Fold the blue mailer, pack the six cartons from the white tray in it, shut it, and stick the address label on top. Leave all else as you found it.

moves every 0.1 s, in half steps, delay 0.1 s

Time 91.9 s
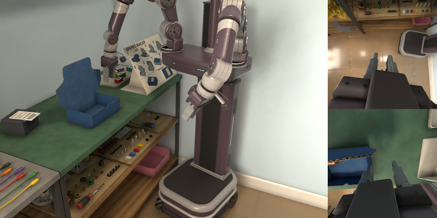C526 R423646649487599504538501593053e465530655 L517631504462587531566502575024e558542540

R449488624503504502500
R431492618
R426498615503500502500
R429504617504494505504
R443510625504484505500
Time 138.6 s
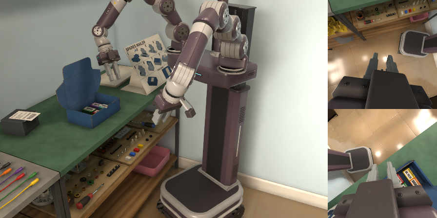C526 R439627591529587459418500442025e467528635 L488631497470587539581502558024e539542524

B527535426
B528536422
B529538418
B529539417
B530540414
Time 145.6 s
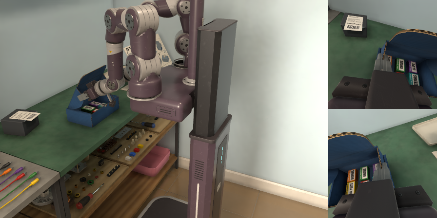C526 R422646627425550544553504585002e481551600 L400646582421549538542497591002e454551548

hold
hold
R502500499500500500500
hold
hold
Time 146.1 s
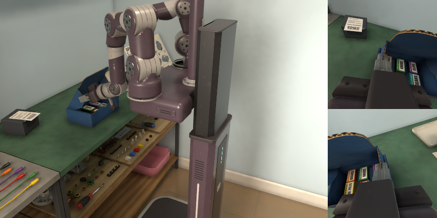C526 R423648626422543545552504585002e480555599 L401648582419542540542496591002e453555551

L500498500500500500500
hold
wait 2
L502500499500500500514
L502500499500500500512
hold
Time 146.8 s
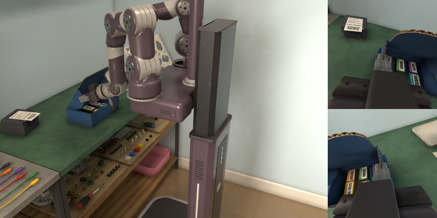C526 R423648626422544545552504585002e480555600 L400648582419543540542496591013e453555551

L510494499497500497500
L521486497495502494500
L531476487489514491500
L532470470484532490503
L520476459482546497500
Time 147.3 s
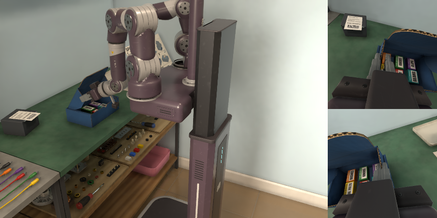C526 R423648626422544545552505585002e480555600 L404646581422548541546499589014e455550549

L503490461490556506500
L491498468498560513500
L489500472502560517500
L490496477504560517500
L493490482508560519503
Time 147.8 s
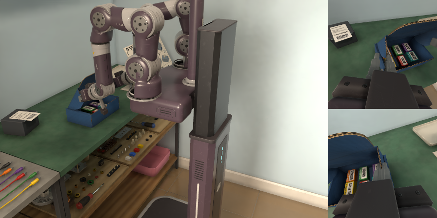C526 R423648626422545545552505585002e480554600 L405643573446548569581509558017e444546529

L492484488511558522500
L495480494515556524503
L496476498518556524500
L497472503521554524504
L500470506522552523500
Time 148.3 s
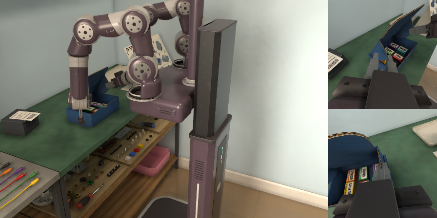C526 R423648626422545545552505585002e480554600 L404639570477533591596521517022e431553515

Re500504497 L501468510525552523503e436532497
L500466513527552522500
L499464514528552523500
R501498502 L503464519526550525500
L509464526525548523500
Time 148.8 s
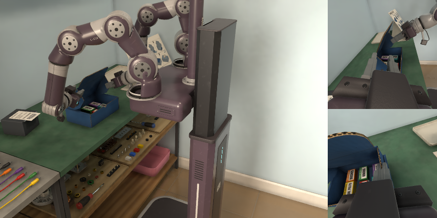C526 R423648626423545545552504585002e480555600 L403630573523509597587544476029e418562515

L520474541520536517500
L527486556511518506500
L526494549504504502500
L515496524500500500471
L505498506500498500500
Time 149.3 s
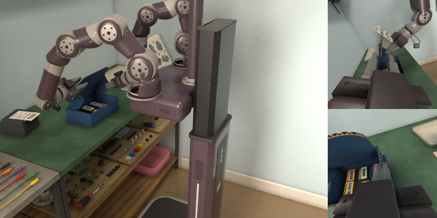C526 R423648626423545545552504585002e480554600 L407625583547500588572557462029e415566525

hold
hold
hold
hold
R501498502500500500515
R501498502500500500512
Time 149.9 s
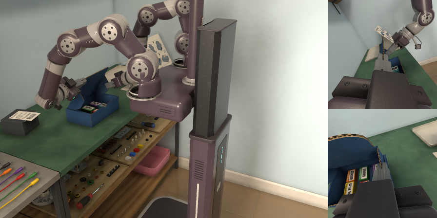C526 R423648626422544545552504585002e480555599 L407625584546500589572558462002e415566525

hold
hold
R504496499
R511490501500498497500
R523482502498494491500
R541476499499484480503
